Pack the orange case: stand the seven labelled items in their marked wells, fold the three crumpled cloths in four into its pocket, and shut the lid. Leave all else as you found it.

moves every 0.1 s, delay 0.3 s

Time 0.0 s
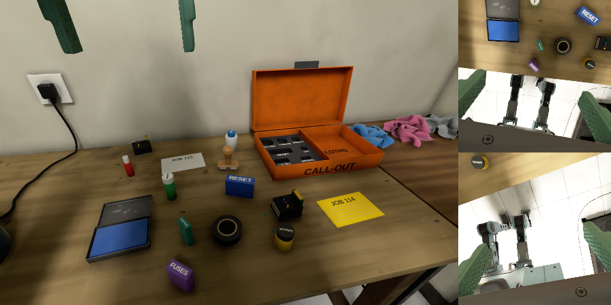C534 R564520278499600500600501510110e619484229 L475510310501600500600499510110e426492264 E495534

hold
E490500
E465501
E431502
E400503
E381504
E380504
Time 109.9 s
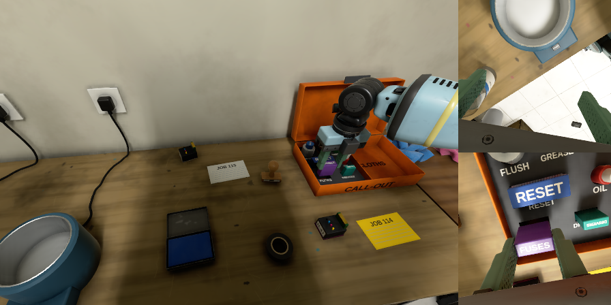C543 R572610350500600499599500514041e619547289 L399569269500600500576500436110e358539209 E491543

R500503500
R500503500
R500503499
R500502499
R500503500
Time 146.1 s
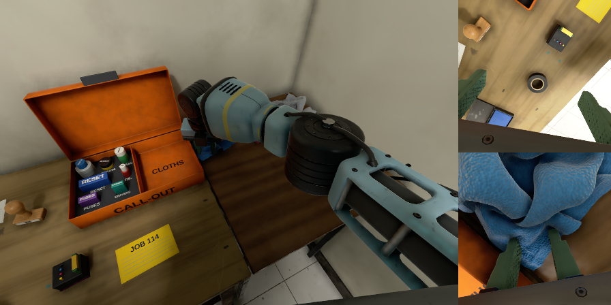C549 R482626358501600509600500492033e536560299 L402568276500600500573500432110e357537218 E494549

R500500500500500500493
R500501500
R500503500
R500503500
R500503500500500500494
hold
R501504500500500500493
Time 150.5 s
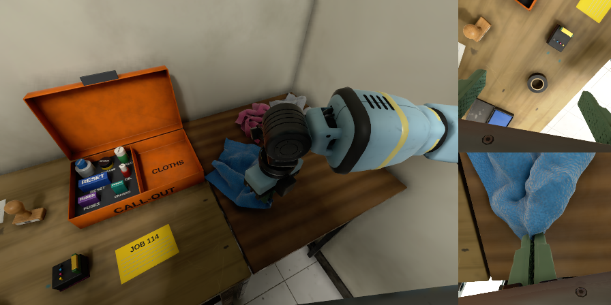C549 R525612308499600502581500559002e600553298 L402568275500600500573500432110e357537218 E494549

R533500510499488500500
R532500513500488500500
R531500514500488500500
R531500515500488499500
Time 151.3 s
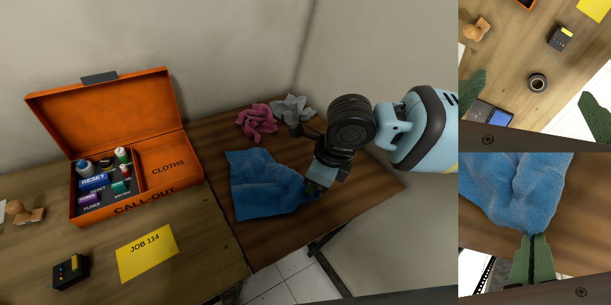C549 R553611315500600500553500585002e622550283 L402568276500600500573500432110e357537218 E494549

R531499515500487500500
R531500514500487499500
R528500513500489499500
R524500511500491500500
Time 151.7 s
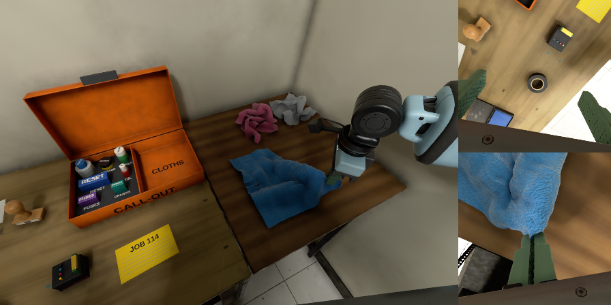C549 R566611322500600500536500593002e629548277 L402567275500600500573500432110e357537218 E494549

R518500509501492500500
R513500506501494499500
R506500503
hold
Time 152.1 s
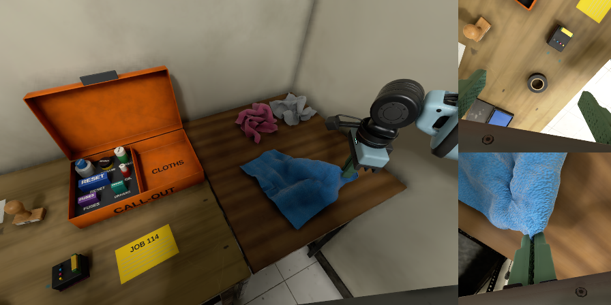C549 R578611327500600500521500598002e632548272 L402567275500600500573500432110e357537218 E494549

hold
R500500500
L502500500500500500460
L510503502501500499460
L521506504501501499460
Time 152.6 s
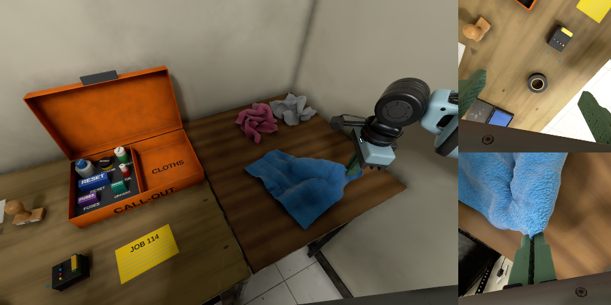C549 R580611328501600501517499599002e633548271 L402567275500600500573500432110e357537218 E494549

L532508506501502498460
R500500500499500501500 L539510508502502498460
L543511508503502497464
R500500500500500500500 L544511508503502497500e510487531
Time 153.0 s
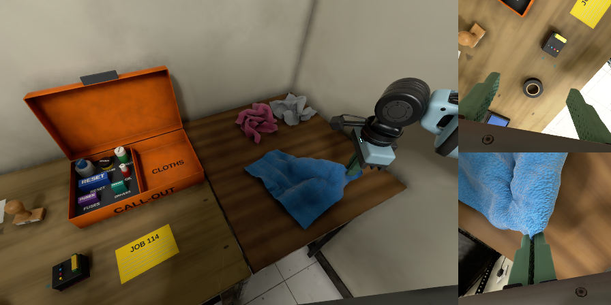C549 R580611328501600501517499599002e633548271 L408569277501600501572500431073e358536220 E494549

R500500500 L544511508502502497500
L545511509502502497500
L545512509502501497500
L545512509503502497500
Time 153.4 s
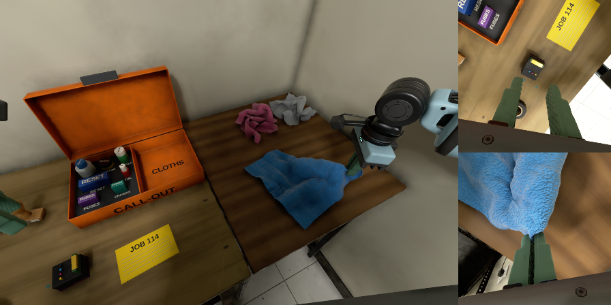C549 R580611328500600500517500599002e633548271 L427574280505600505570500429030e361532233 E494549

L544511508503502496500e523492536
L544511508503502496500
L544511509503502497500
L545512509502502497500
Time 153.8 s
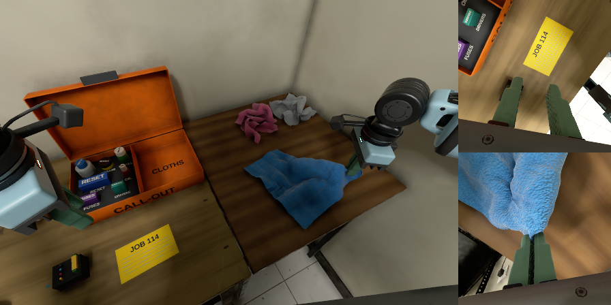C549 R580611328500600500517500599002e633548271 L446579284509599508568499427030e369528250 E494549

L545511509502502497500e532498534
L544511508503502497500e535497531
L544511508503501497500
L544511508502502497500
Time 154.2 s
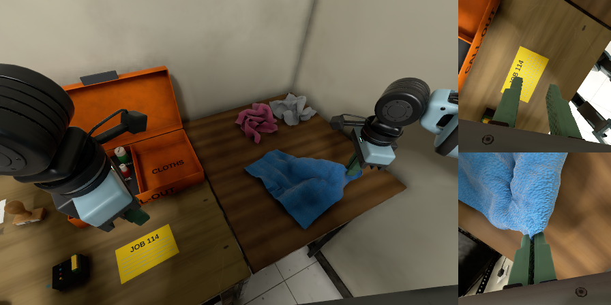C549 R580611328500600500517500599002e633548271 L466584288513599510566499425030e381526266 E494549

L544511509502502497500
L545511509503502497500
L545511508503502497500e538504519
L544511508503502497500
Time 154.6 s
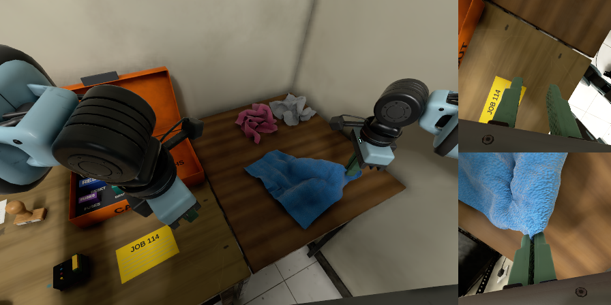C549 R580612328500600500517500599002e633548272 L485590292517598513564499423030e397527280 E494549

L544511508503502497500
L544511508502502497500
L544511508502501497500
L543512508502501497500e539509507
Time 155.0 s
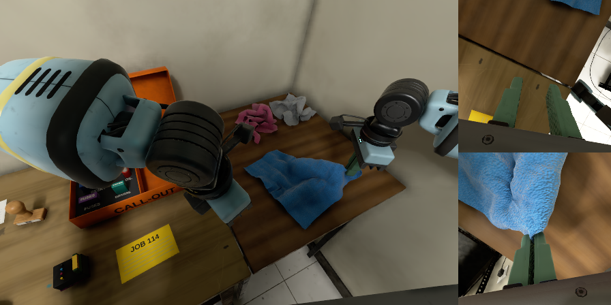C549 R580612328500600500517500599002e633548272 L504594295521596517562500422030e415529288 E494549

L542516508502501498500e539509505
L540520507502501498500e539513503
L538524506
L535527506501501499500
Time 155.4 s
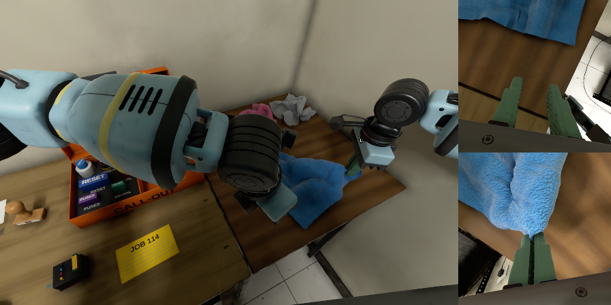C549 R580611328500600500517500599002e633548271 L524600299525595519561499420030e432534293 E494549

L530527505501501499500
L525524504
L518519502
L512513502
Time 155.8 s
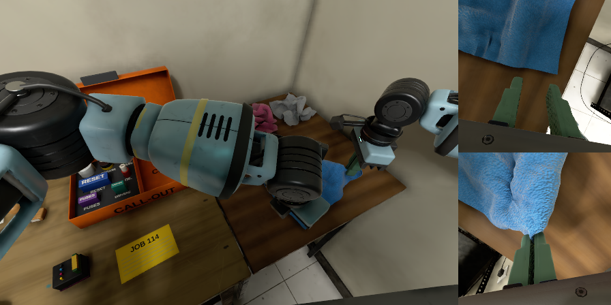C549 R580611328500600500517500599002e633548271 L540611302527594520560500420030e448541293 E494549

L506506501
hold
hold
hold
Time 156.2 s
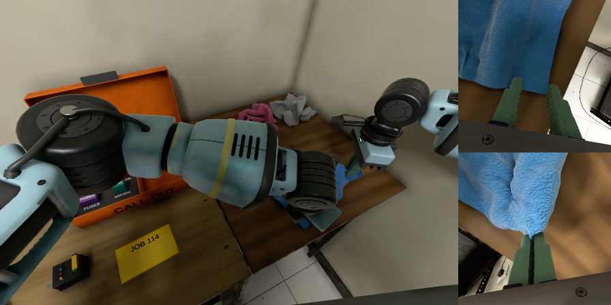C549 R580611328500600500517500599002e633548271 L547618303527594520559500420030e457548292 E494549

L500503501
L501507502
L503510503
L503511504
L502509503
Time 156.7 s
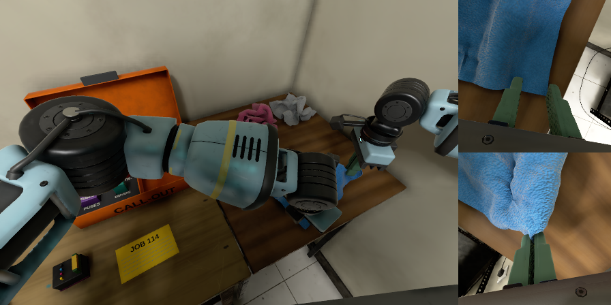C549 R580611328500600500517500599002e633548271 L547618303527594520559500420030e458548292 E494549

L502505502
L501502501
Le501497500
hold
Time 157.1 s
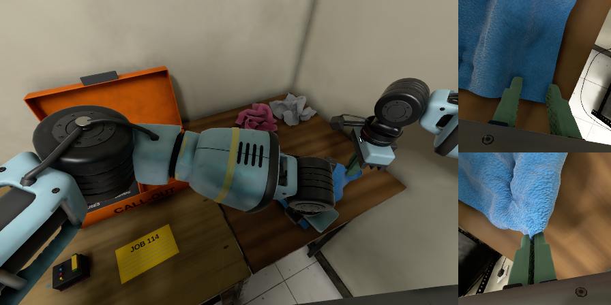C549 R580611328500600500517500599002e633548271 L548623304527594520559500420030e459551291 E494549

hold
hold
L500502500
L500504500
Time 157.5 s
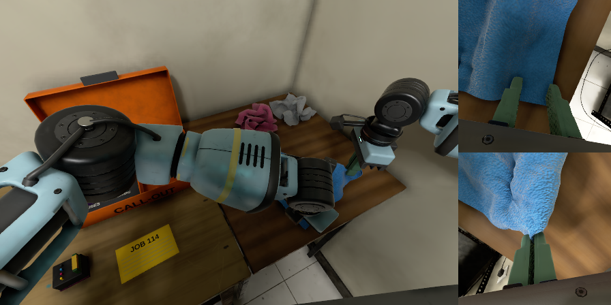C549 R580611328500600500517500599002e633548271 L548623304527594520559500420030e459551291 E494549

L500505500
L500505500
L500505500
L500504500
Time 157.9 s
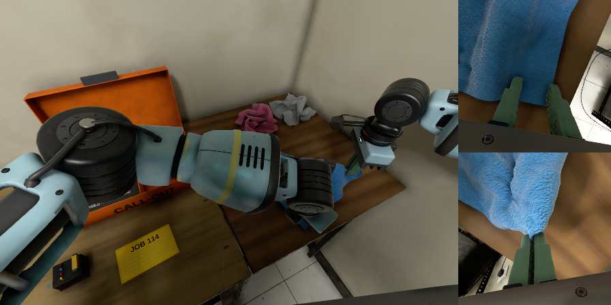C549 R580611328500600500517500599002e633548271 L548624304527594520559500420030e460551291 E494549

L500504500
L500505500
L500505500
L500500500
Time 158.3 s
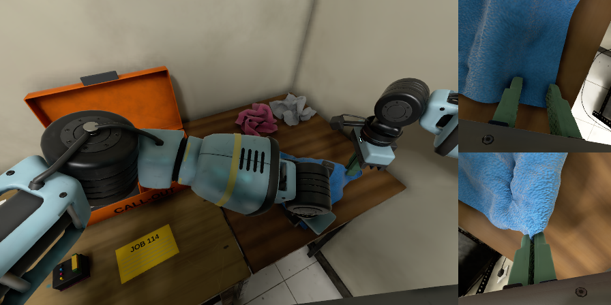C549 R580611328500600500517500599002e633548271 L548626304527594520559500420030e460553291 E494549

hold
hold
hold
hold
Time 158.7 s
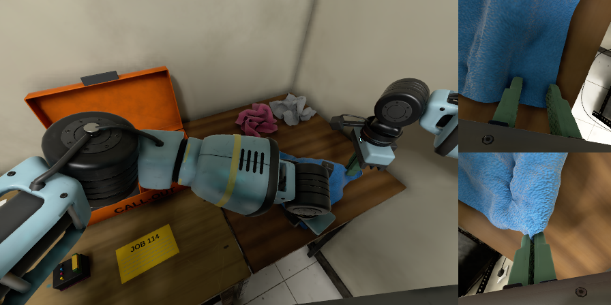C549 R580611328500600500517500599002e633548271 L548626304527594520559500420030e460553291 E494549

hold
L500501500500500500493
hold
L501502500
hold
L500503500500500500493
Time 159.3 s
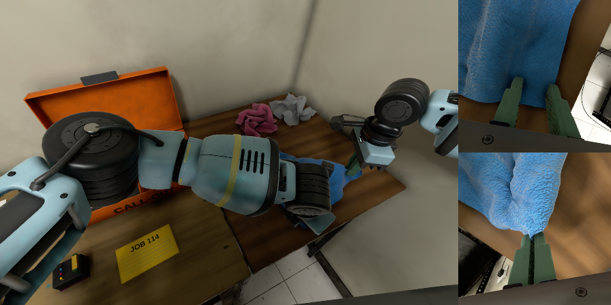C549 R580611328500600500517500599002e633548271 L548626304527594520559500420023e460553291 E494549

hold
L500503501
hold
L500503501500500500494
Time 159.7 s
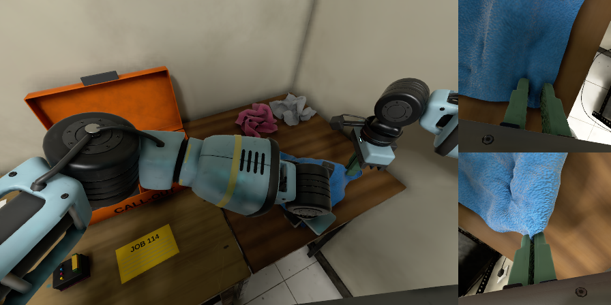C549 R580611328500600500517500599002e633548272 L549627304528594520559500420016e460553291 E494549

hold
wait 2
L500503501500500500497
hold
L499503501500500501497
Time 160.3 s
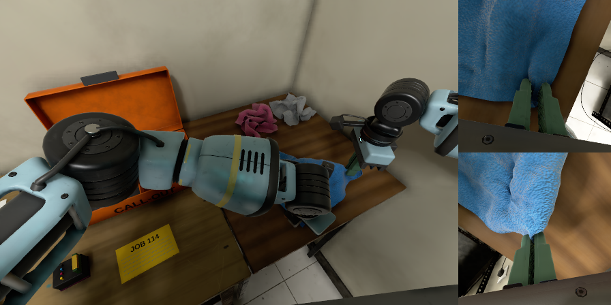C549 R580611328500600500517500599002e633548272 L549627305528594520559500419010e460554291 E494549

hold
hold
hold
hold
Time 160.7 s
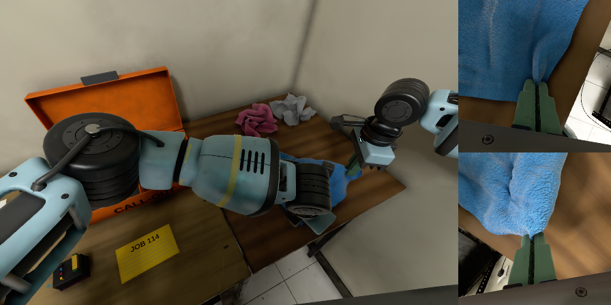C549 R580611328500600500517500599002e633548272 L549627305528594520559500419002e460554291 E494549

L500503501500500500504
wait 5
R499498500 L496499501
R497494500500499501500 L493493501501501500500
R495490500 L489484501
R494488499500499501500 L486479500500502499500
R493488499500499501500 L485477500500503499500
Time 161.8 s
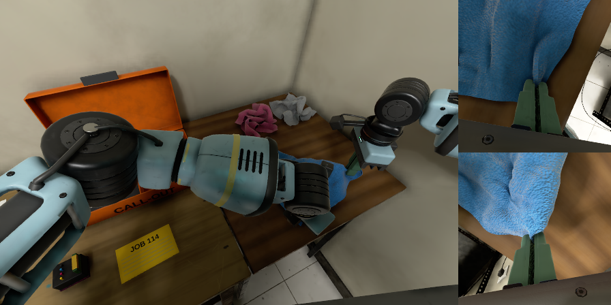C549 R580611328500600500517500599002e633548271 L548626305528594520559500419002e459553291 E494549

R494488500500498501500 L485477500
R494488500500498501500 L485477500500502500500e484482502
R494487499500499502500 L486477500500502500500
R493487500500499502500 L486477500501502499500
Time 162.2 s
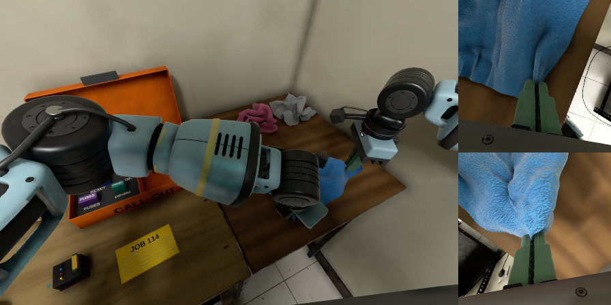C549 R577606328499600500515500599002e633547272 L542617305530593520556500417002e452549293 E494549

R493488500500499502500 L485478500501503499500
R493486499500499503500 L485477500501503499500
R493484498500499503500 L486477500500502499500
R494483498500499503500 L487476499500502499500
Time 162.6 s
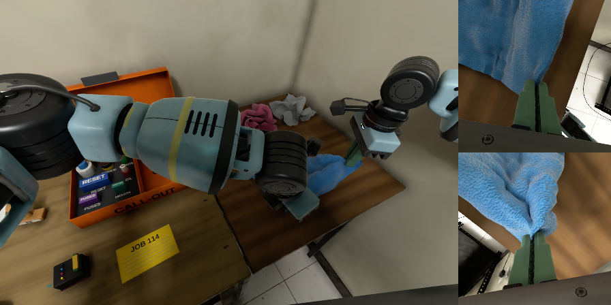C549 R574600328496600500513500599002e632546273 L536607305531593521554501416002e444542294 E494549

R493481499501499503500 L487476498501502499500
R493479498501499503500 L487476497501502498500e483485497
R494479497500499502500 L487477496500502498500
R494478497500499503500 L488476496501502499500
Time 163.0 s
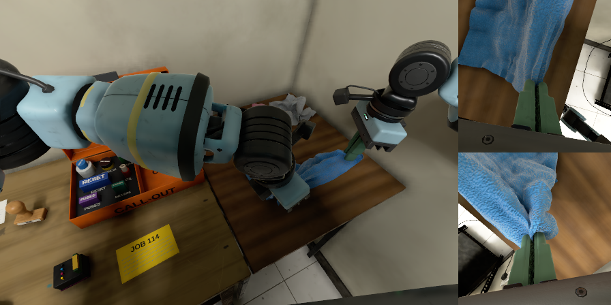C549 R571593327491600500511501599002e632544273 L530597305534592520551500414002e436537293 E494549

R494477498501499504500 L488476496501502499500
R494477498501500504500e501490498 L487476496501502498500
R494476498501500504500 L487476496501502498500
R494476498501500504500 L487476496500502499500
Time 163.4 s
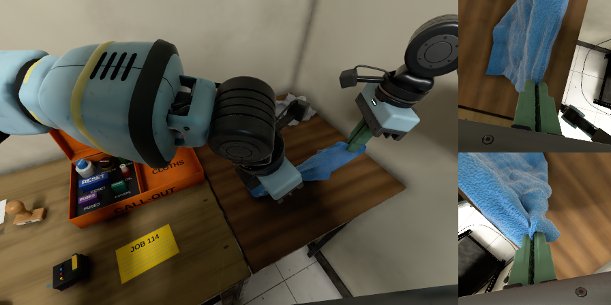C549 R567584325486599500509501600002e632542273 L525585303538590522548501412002e429531292 E494549

R495478498501500504500 L487477496500502499500
R496479499501500503500 L488478496500502499500
R497482499501500502500 L488481496500501499500e485489493
R499486500501500501500 L490486496500501499500
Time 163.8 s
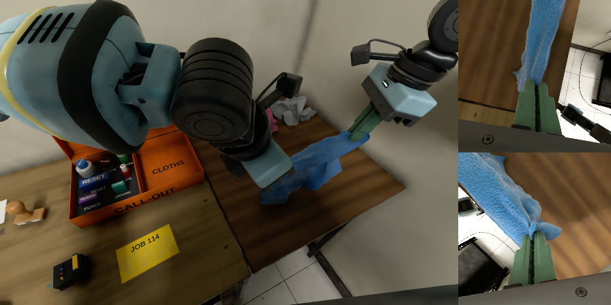C549 R564574323478598501508501600002e632538272 L520575302542588522545500411002e421527290 E494549

R501490501501500501500 L493491497
L495496498
R504499502
hold
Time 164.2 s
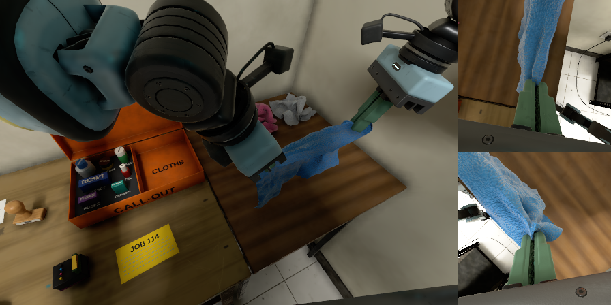C549 R561566322474596501507501600002e632537273 L517567301546586523544500410002e416523287 E494549

hold
hold
hold
hold
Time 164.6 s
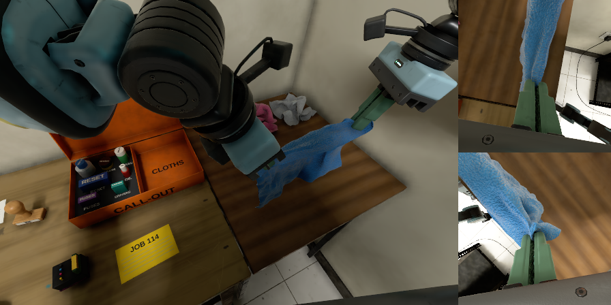C549 R561566322473596501507501600002e632536272 L517566301546586522544500410002e415523287 E494549

hold
hold
hold
hold
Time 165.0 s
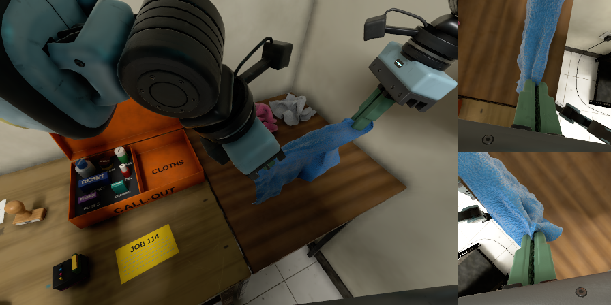C549 R561566322473596501507501600002e632536272 L517566301546586522544500410002e415523287 E494549

hold
hold
hold
hold
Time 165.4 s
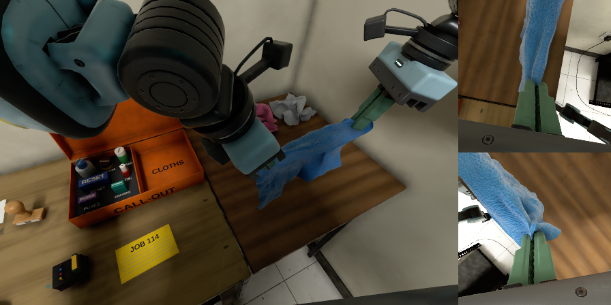C549 R561566322473596501507501600002e632536272 L517566301546586522544500410002e415523287 E494549

hold
hold
hold
hold
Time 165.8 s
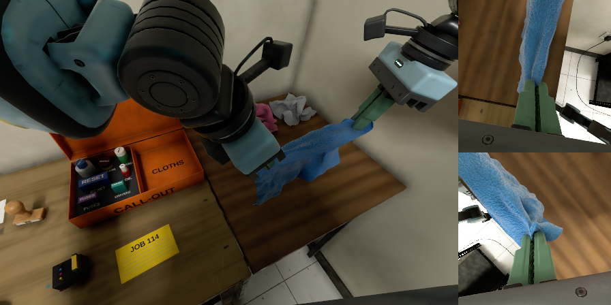C549 R561566322473596501507501600002e632536272 L517566301546586522544500410002e415523287 E494549

hold
hold
hold
hold
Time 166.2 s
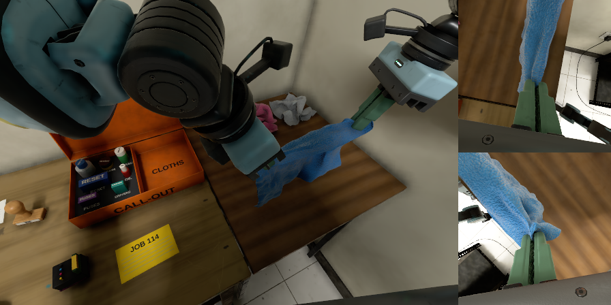C549 R561566322473596501507501600002e632536272 L517566301546586522544500410002e415523287 E494549

hold
hold
hold
hold
